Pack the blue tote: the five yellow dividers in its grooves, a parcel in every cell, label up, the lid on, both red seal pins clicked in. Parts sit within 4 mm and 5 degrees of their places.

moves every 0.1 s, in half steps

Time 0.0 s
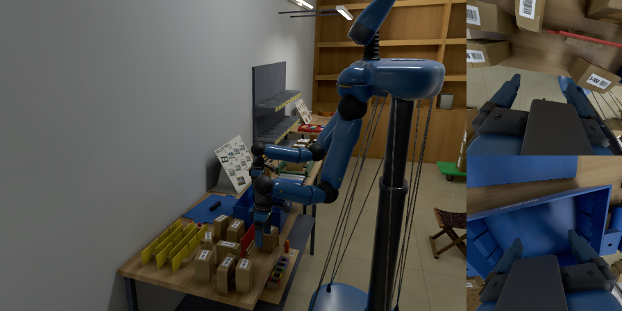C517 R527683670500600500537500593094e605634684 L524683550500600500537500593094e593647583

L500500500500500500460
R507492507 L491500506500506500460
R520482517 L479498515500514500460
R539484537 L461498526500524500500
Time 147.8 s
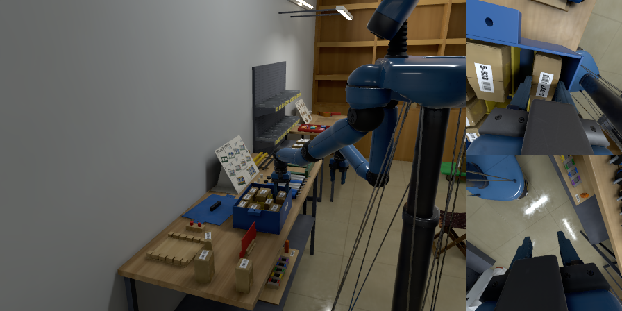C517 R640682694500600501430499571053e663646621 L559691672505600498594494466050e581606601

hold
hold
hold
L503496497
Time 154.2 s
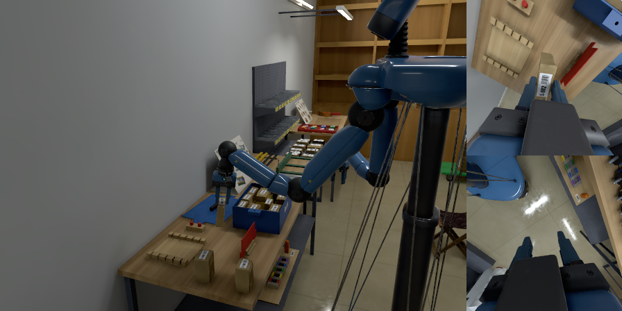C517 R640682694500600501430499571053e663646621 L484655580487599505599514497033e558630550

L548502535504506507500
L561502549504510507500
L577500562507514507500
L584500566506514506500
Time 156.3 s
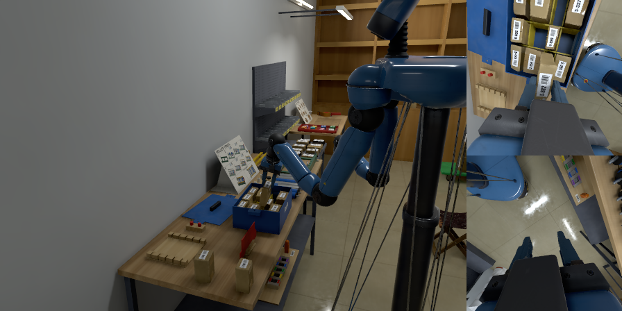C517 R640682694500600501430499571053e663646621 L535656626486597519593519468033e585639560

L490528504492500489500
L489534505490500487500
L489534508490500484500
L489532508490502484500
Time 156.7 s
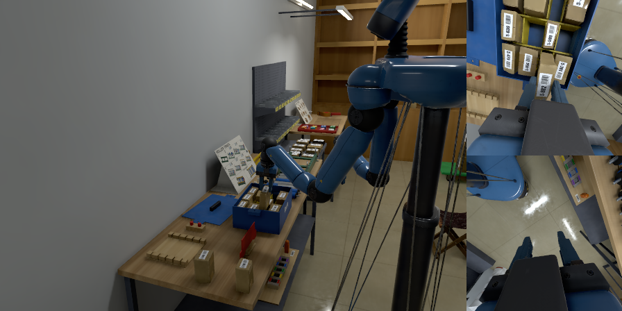C517 R640682694500600501430499571053e663646621 L533664628497599512594507467033e580636563

L489530508489502486500
L489528511486500486500
L486528514482500484500
L486526517480502483500
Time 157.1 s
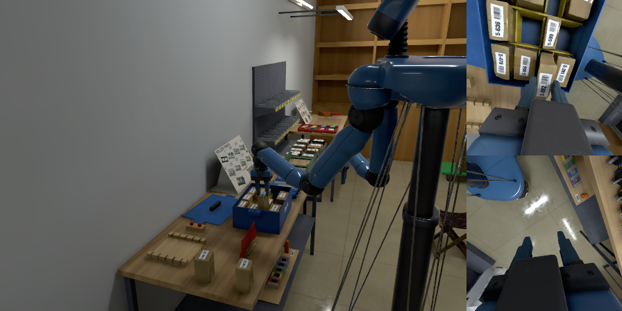C517 R640682694500600501430499571053e663646621 L530671630509600500594491467033e574630570

L489516511487502490500
L494508506
L503518497501500504500
L507530496506500509500
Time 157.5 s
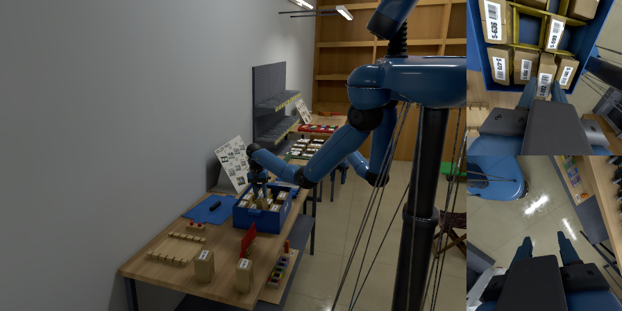C517 R639682694500600501430499571053e663646621 L528675632513599495593486467033e571627574

L513542496505500511500
L511546497504500513500
L509544497504500510500
L506536500501500504510
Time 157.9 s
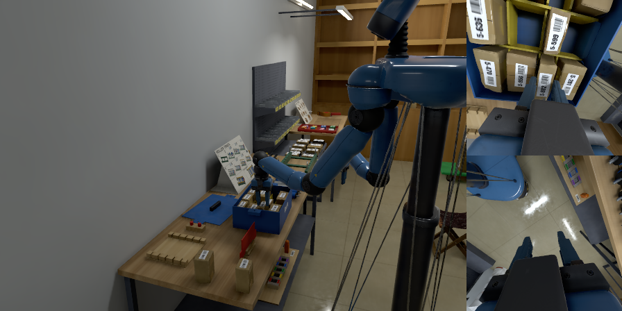C517 R640682694500600501430499571053e663646621 L530683631506600498594494466033e577632569

L503520500500500500503
hold
hold
L501500499
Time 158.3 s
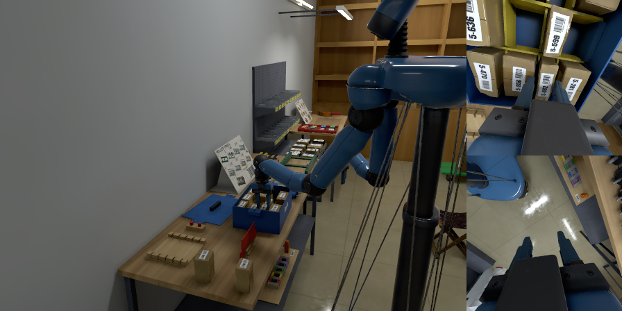C517 R640682694500600501430499571053e663646621 L531687631505600498594495466043e577632569

hold
L500496500
L500470500
L496450496501500501537
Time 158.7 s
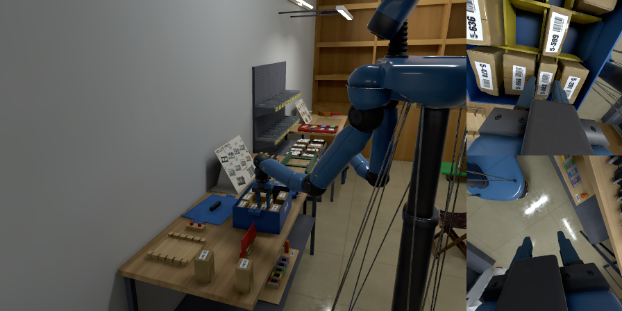C517 R640682694500600501430499571053e663646621 L531686631505600498594495466036e577632569

L482464476
L468488450499498501500
L452500430
L443502418500498500500
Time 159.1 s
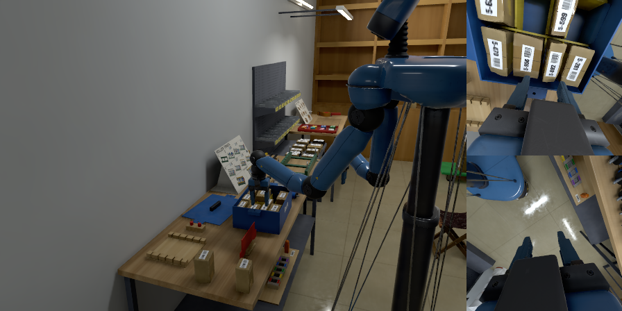C517 R640682694500600501430499571053e663646621 L524680621504600498594496467064e575634564

L442500414500496500500
L442500414
L442500414500496503500
L443500416
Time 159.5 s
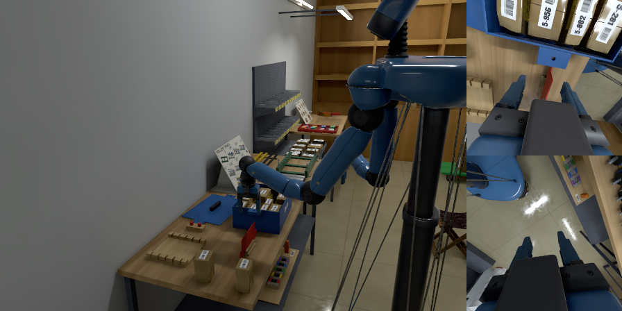C517 R639682694500600501430499571053e663646621 L511680602503600499595497470073e572636556

L443500416
L442498414499498501500
L442498414500496503500
L441500416501496501500
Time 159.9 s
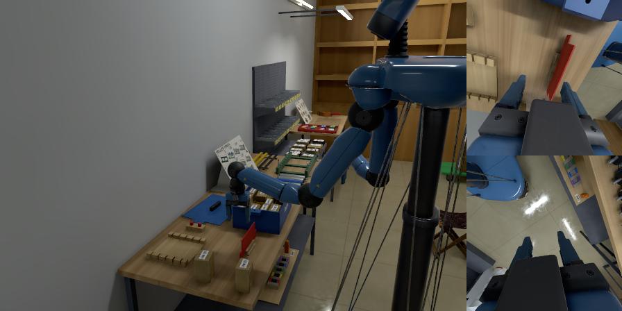C517 R640682694500600501430499571053e663646621 L498680583502600499596498472073e568636549

L441500416500496500500
L442498414499496501500
L443500416
L441500416500498503500
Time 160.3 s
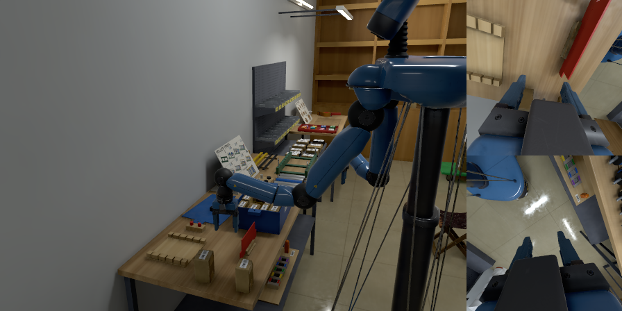C517 R640682694500600501430499571053e663646621 L485680563502600500596498474073e560633543

L442498414500496503500
L443498416
L442500417500498503500
L445500420500496503500
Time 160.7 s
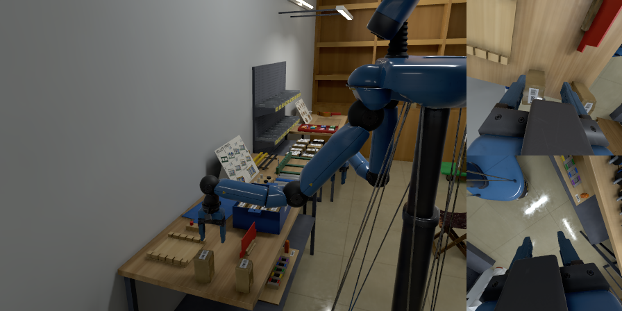C517 R640682694500600501430499571053e663646621 L472680544501600500597499476073e551627536

L456500434
L470502454
L485502476
hold
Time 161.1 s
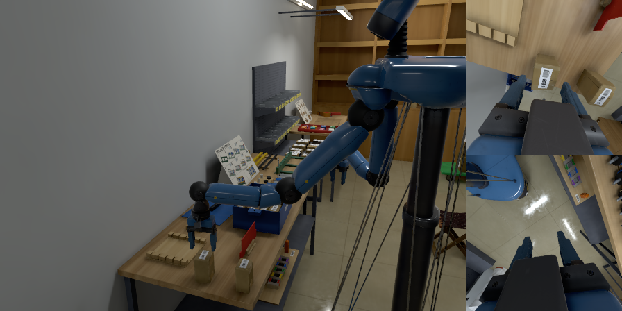C517 R639682694500600501430499571053e663646621 L465681533501600500597499477073e545622532

hold
hold
L503518500500496500500
L503534497
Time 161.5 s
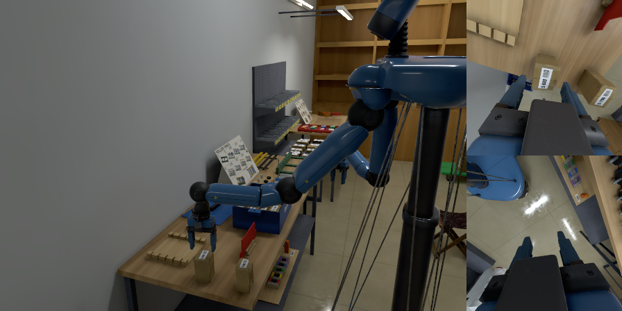C517 R640682694500600501430499571053e663646621 L465681533500600500597500478073e545622532

L503536497500498500500
L500530500
L500518500
hold
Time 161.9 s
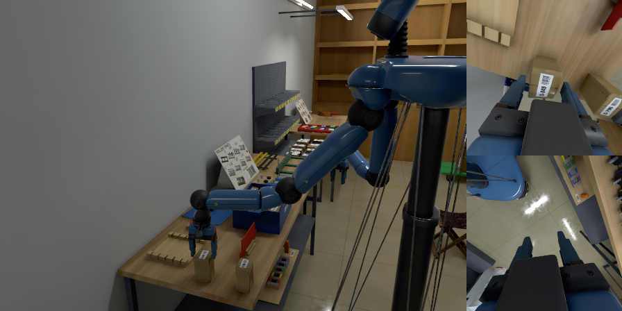C517 R639682694500600501430499571053e663646621 L465689533500600500598500479073e545622531

hold
L501500501500500500483
hold
hold
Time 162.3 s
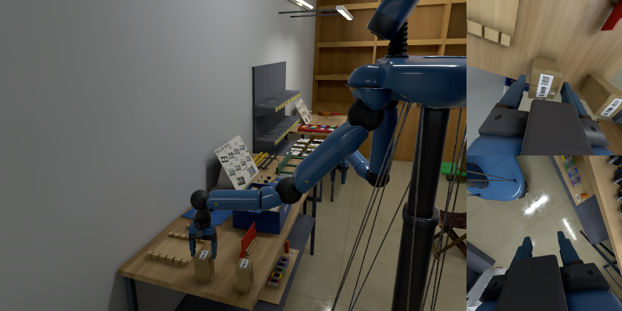C517 R640682694500600501430499571053e663646621 L465689533500600500598500479069e545622532

hold
hold
hold
L500494500
L500472500
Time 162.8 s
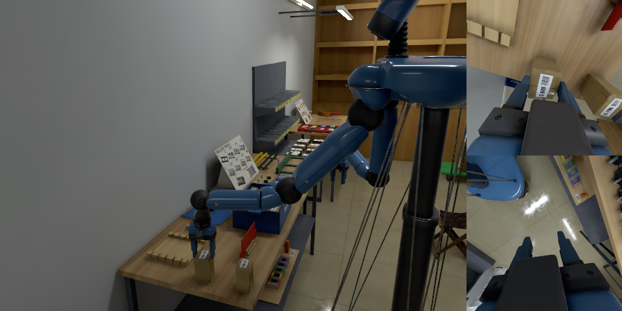C517 R640682694500600501430499571053e663646621 L465689533500600500598500479059e545622532

L500446500
L501420499500502500500
L501404499
L500398500500502500500
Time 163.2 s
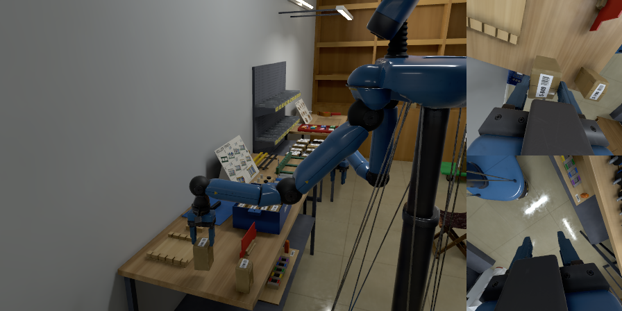C517 R639682694500600501430499571053e663646621 L465673533500600500598500478059e545622531

L503406506500502500500
L509432527500502503500
L516462551501502504500
L527484577501502507500
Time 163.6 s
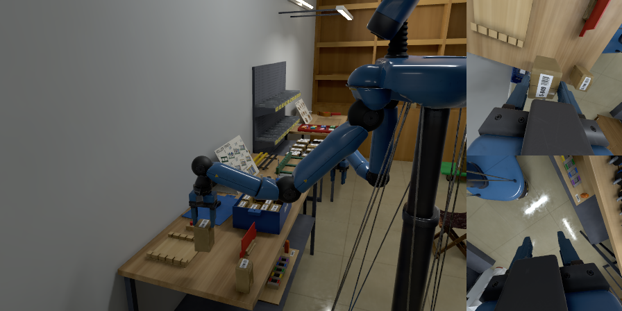C517 R639682694500600501430499571053e663646621 L467658539498600500597502477059e545622534

L534494592501504510500
L537500598503504509500
L535500597503502506500
L534500595503502503500
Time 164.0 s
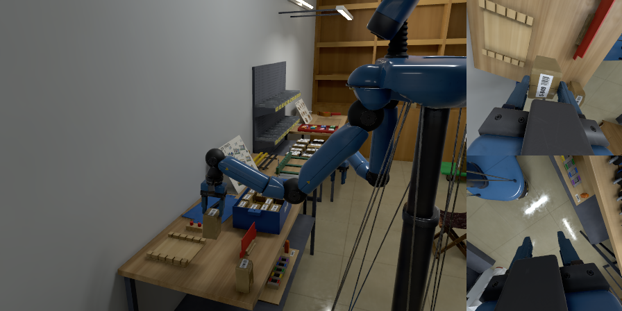C517 R640682694500600501430499571053e663646621 L475657560491600502596509475059e553628543

L534498595
L535498594503502500500
L538500594503504500500
L541500594
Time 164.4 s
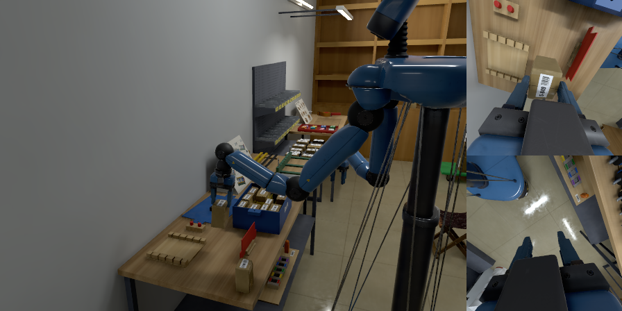C517 R639682694500600501430499571053e663646621 L483657582491600503596510473059e557628551

L544498591501502499500
L545498590503502497500
L545498590501502496500
L545498590499504496500
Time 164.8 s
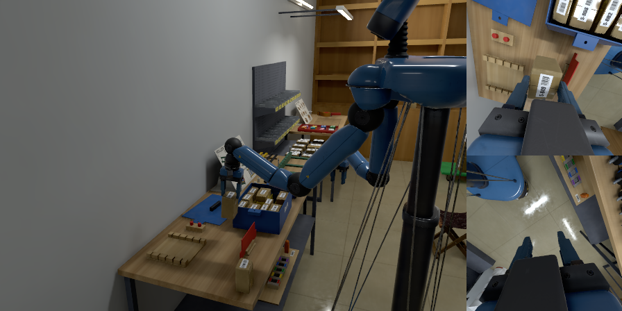C517 R640682694500600501430499571053e663646621 L492657602493600504596508472059e560628560

L548496590499504496500
L551498590497502494500
L551498590496502493500
L552496589496502493500
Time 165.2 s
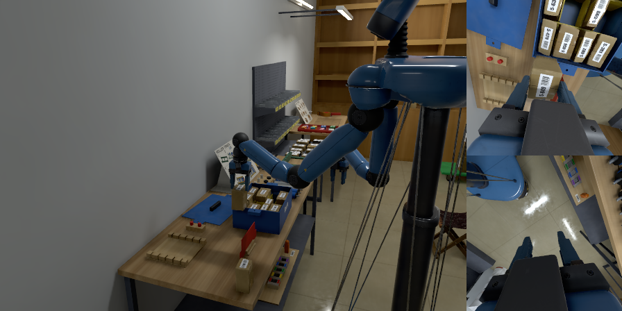C517 R640682694500600501430499571053e663646621 L503657623497600502595503469059e561623571

L557496587497502494500
L559498584499504496500
L561498583
L560498582501502501500
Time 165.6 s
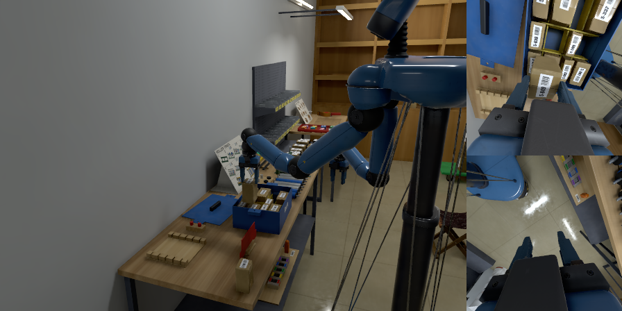C517 R639682694500600501430499571053e663646621 L516657642500600500595499468059e565617582

L555498577501502501500
L543498559
L529498539
L514498520
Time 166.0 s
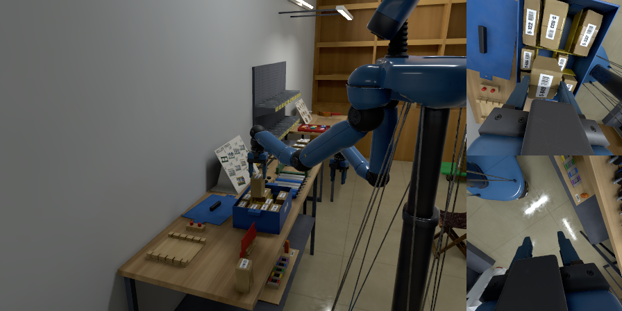C517 R640682694500600501430499571053e663646621 L526657656500600500594500467059e569613590

hold
hold
hold
L501498499500502500500
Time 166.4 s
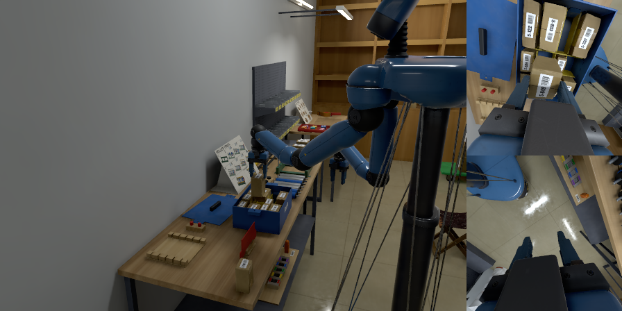C517 R639682694500600501430499571053e663646621 L526657657500600500594500467059e569612590

hold
L503510497501500501500
L503532494507500504500
L504548493511500506500
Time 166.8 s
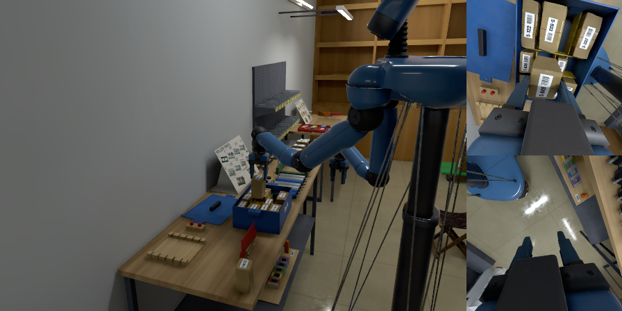C517 R640682694500600501430499571053e663646621 L527659657499600501594501466059e570615588

L506550492513500507500
L506544492510500504500
L503536494506500503500
L500522497
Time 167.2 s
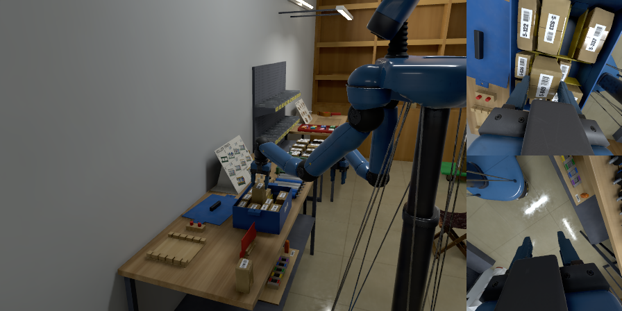C517 R640682694500600501430499571053e663646621 L528670655495599509594508466059e573622582

L503510497
L503510497
L501520499
L500532503494500500500
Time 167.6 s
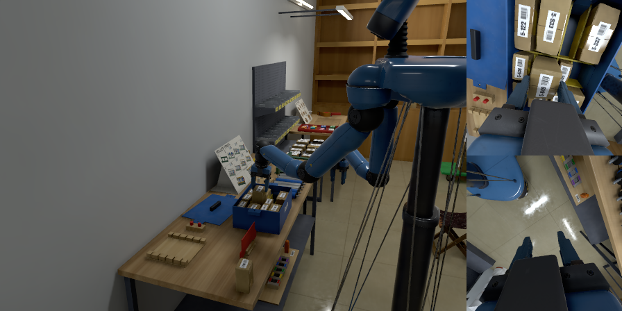C517 R640682694500600501430499571053e663646621 L528674655494599510594509466059e574623582

L497546508489500497500
L497550511489500497500
L497548508492500500500
L499534504496500501503
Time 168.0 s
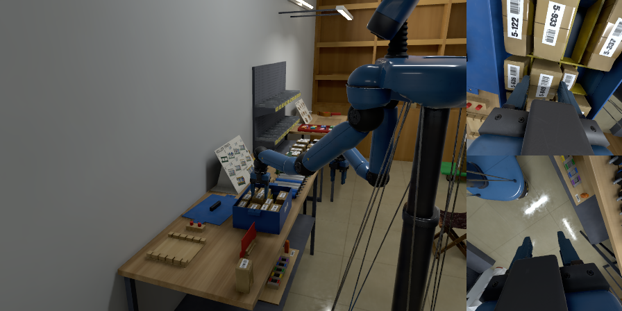C517 R639682694500600501430499571053e663646621 L527685656496600502594505466059e571617588

L500512500
hold
hold
hold
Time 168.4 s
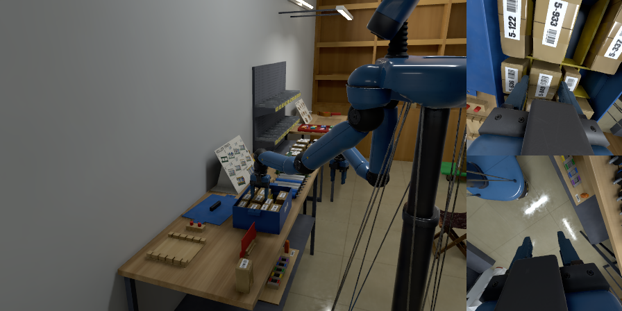C517 R640682694500600501430499571053e663646621 L527687657495600501594505466062e571616588

hold
L500486500
L501460499
L499456482500500500503
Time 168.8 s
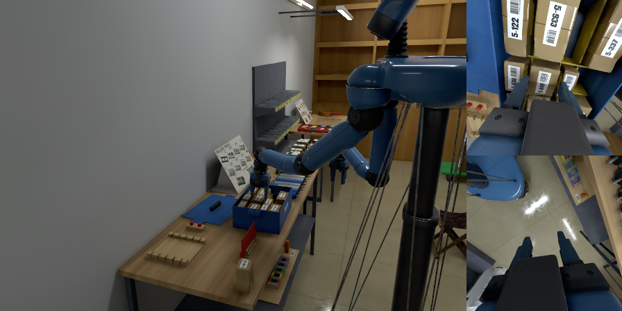C517 R639682694500600501430499571053e663646621 L527683657495600501594505466062e572617588

L494478453
L488496428500498497500
L484500409
L480500399499498499503
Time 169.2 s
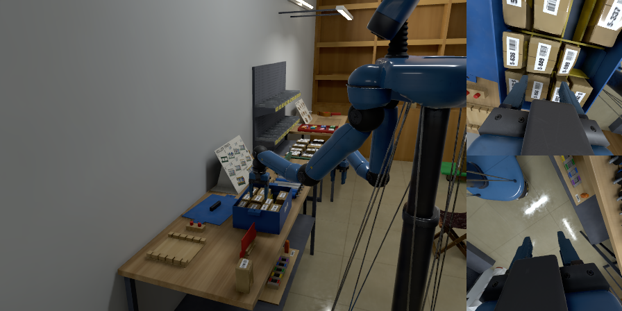C517 R640682694500600501430499571053e663646621 L525680642496600502594504467065e574627576

L480500396
L482502398
L482502398
L482500398499498499500
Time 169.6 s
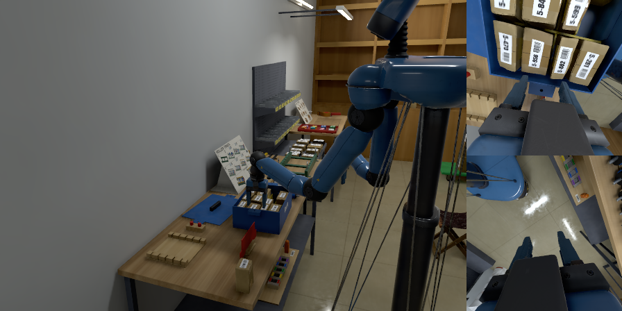C517 R640682694500600501430499571053e663646621 L521680619497600502594504467065e577636561

L480500399
L480500399
L482500398499498499500
L480500399
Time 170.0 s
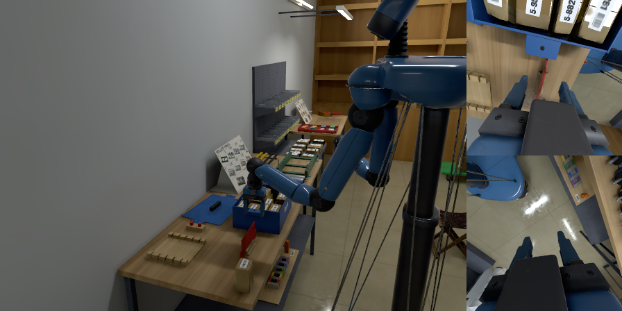C517 R640682694500600501430499571053e663646621 L517680596498600501595503469065e581641549

L482500401
L483500399
L482500398499498499500
L480500399
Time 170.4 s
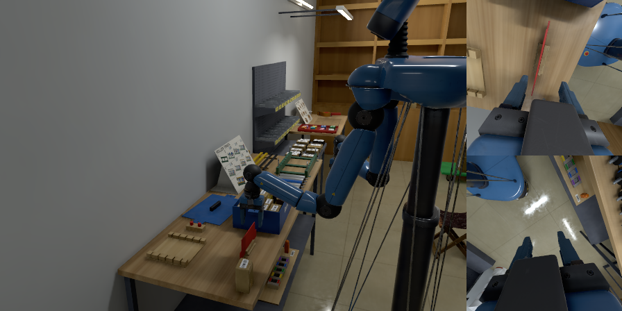C517 R640682694500600501430499571053e663646621 L513680573498600501595502469065e584643541

L480500399
L482500398497498500500
L483500399
L482500401
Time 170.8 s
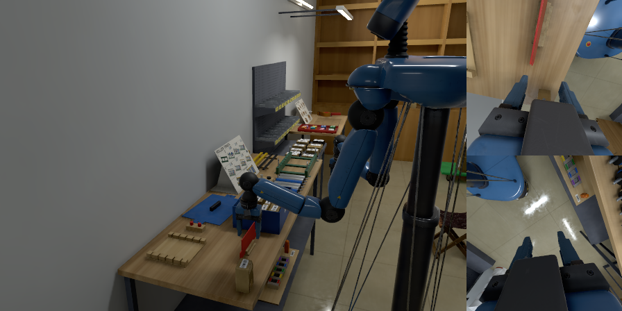C517 R640682694500600501430499571053e663646621 L509680553499600501596501470065e585644535

L480500399499498499500
L480500399
L480500399
L484500412
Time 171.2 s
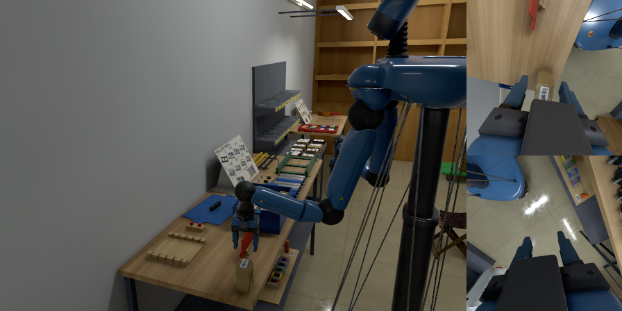C517 R640682694500600501430499571053e663646621 L505680528500600501596500471065e582643530

L488502433
L492504460
hold
L499500499
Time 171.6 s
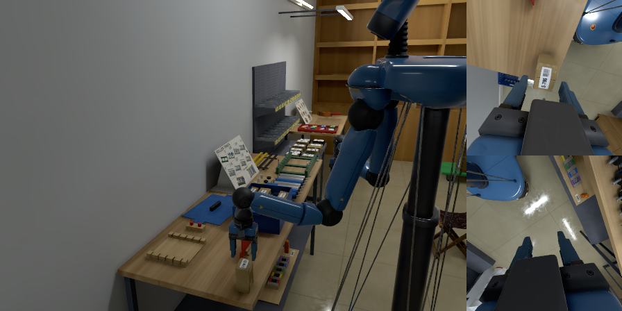C517 R640682694500600501430499571053e663646621 L503681518500600501596500471065e580642527

hold
hold
hold
L504516499
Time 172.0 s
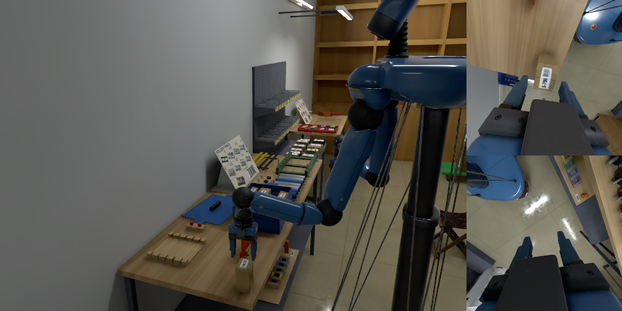C517 R640682694500600501430499571053e663646621 L503681518499600500596501471065e580642527

L506534497
L503538497
L500530500
L500516500
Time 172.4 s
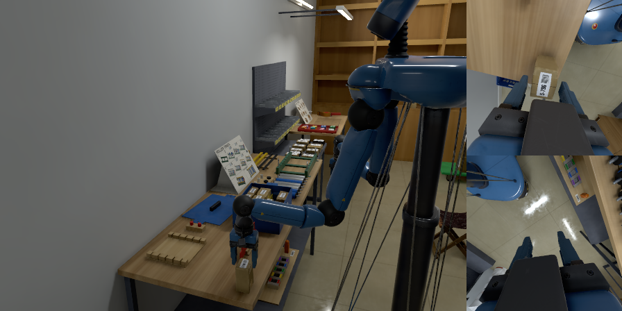C517 R640682694500600501430499571053e663646621 L504688518500600500596500471065e582643527

hold
hold
L500498500500500500482
hold
L500500500
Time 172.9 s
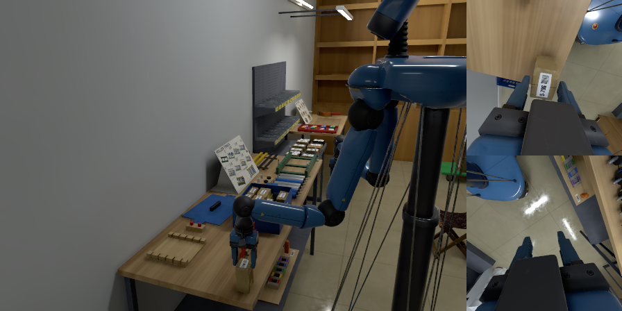C517 R640682694500600501430499571053e663646621 L504689518500600500596500471051e582643527

hold
L500496500
L500474500
L501444501500500503500
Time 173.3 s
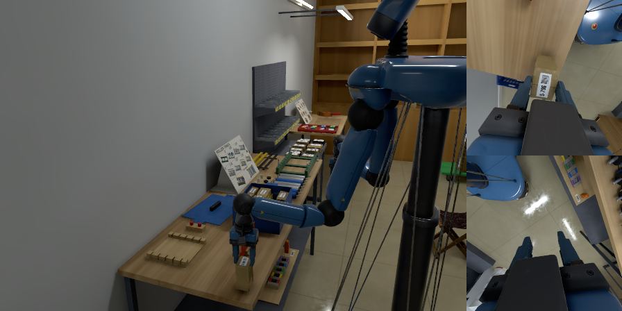C517 R639682694500600501430499571053e663646621 L504685518500600500596500471050e582643527

L513418502497500514500
L524402502495500527500
L531398503497502534500
L534402506497502534500
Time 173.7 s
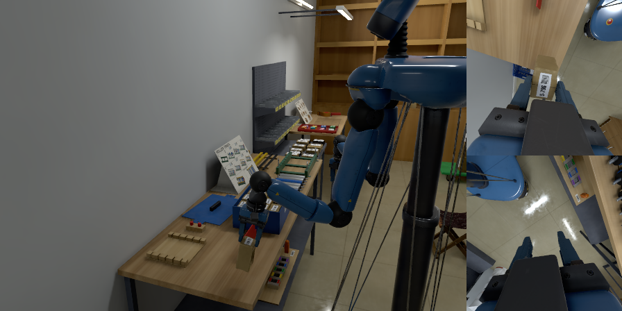C517 R640682694500600501430499571053e663646621 L509663518478598497593520470050e589645528

L534424520500500528500
L529450539501502521500
L530476563504502510500
L535494583508502503500
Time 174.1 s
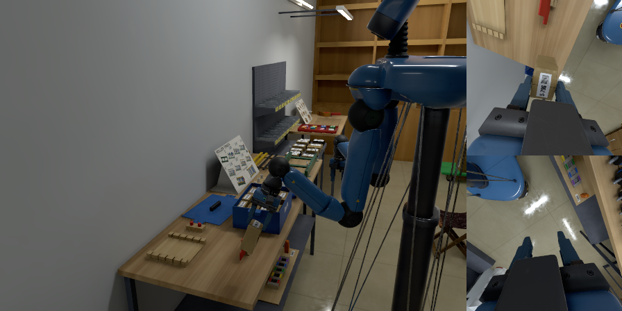C517 R640682694500600501430499571053e663646621 L516654529466594499590532470050e599646530

L538500591510502499500
L538500591510504499500
L538500591511504497500
L535500591511502497500
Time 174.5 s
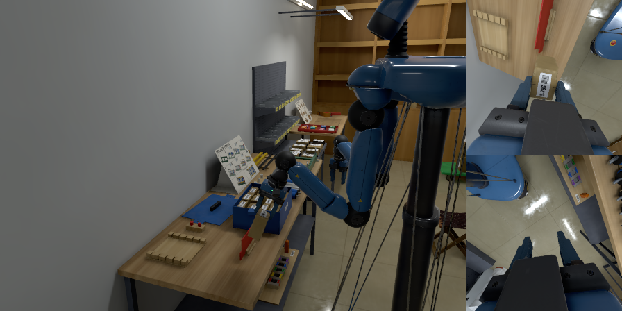C517 R640682694500600501430499571053e663646621 L524654550467594507589534471050e606646531

L534502592511502497500
L534502592513504496500
L533500591511504495500
L533500591511504495500
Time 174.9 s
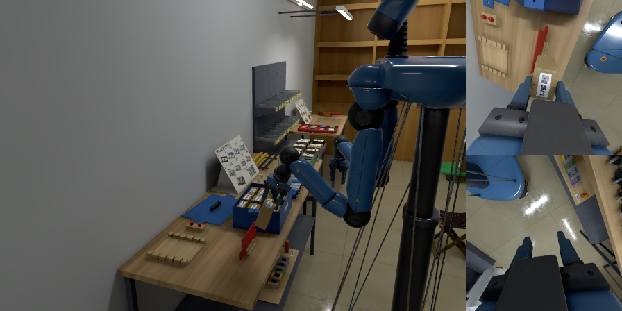C517 R640682694500600501430499571053e663646621 L532654570470594515590534471050e607646530

L532500594510504493500
L532500594510502493500
L531500595509502494500
L531500595507504493500
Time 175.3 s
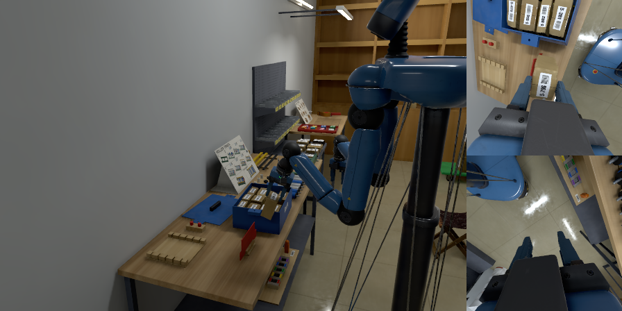C517 R640682694500600501430499571053e663646621 L539654591474594522591532471050e603646534

L531498598506504492500
L531498598506502492500
L530498599504502490500
L530498599503502492500
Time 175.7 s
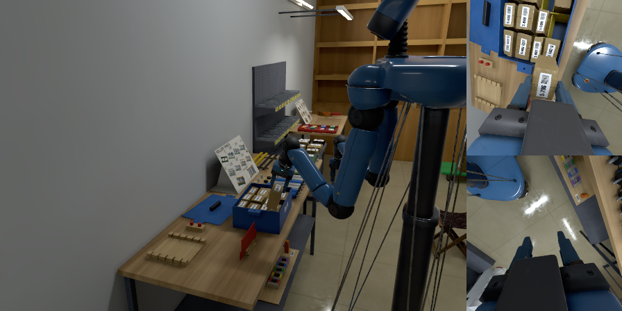C517 R640682694500600501430499571053e663646621 L545654613481595525592526471050e596645544

L531498601500502492500
L530498602499502490500
L528496601497502491500
L524498594494502491500
